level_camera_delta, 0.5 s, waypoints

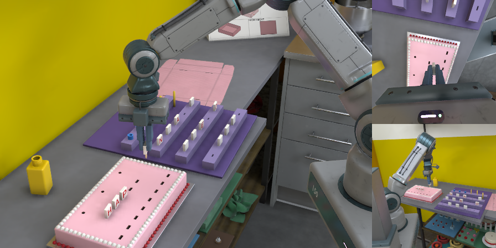R -97 659 1030, 0 100 0, 99 0 -14, 7. Base. Camera 804, 0 50 86, 100 0 0

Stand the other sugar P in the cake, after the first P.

R465509454500529500497 B500500500
